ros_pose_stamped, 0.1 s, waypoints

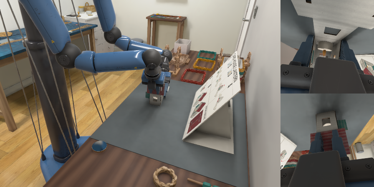R 488 45 102, -7 49 -87, -99 -14 0, 22. L 472 162 18, 10 -70 -71, 99 14 0, 58. Base. Camera 755 -755 568, -34 80 -50, 92 40 2
right_pose: {position: {x: 0.4880, y: 0.0451, z: 0.1024}, orientation: {x: -0.730, y: 0.633, z: 0.194, w: 0.167}}
right_gripper: {position: 0.0224}
left_pose: {position: {x: 0.4720, y: 0.1617, z: 0.0184}, orientation: {x: 0.605, y: 0.698, z: -0.251, w: 0.288}}
left_gripper: {position: 0.0576}
base: {forward: 0.0000, left: 0.0000, turn_left: 0.000}

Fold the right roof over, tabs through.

right_pose: {position: {x: 0.4854, y: 0.0655, z: 0.0997}, orientation: {x: -0.730, y: 0.633, z: 0.196, w: 0.168}}
left_pose: {position: {x: 0.4717, y: 0.1616, z: 0.0181}, orientation: {x: 0.606, y: 0.699, z: -0.249, w: 0.287}}
left_gripper: {position: 0.0571}
base: {forward: 0.0001, left: -0.0004, turn_left: 0.000}
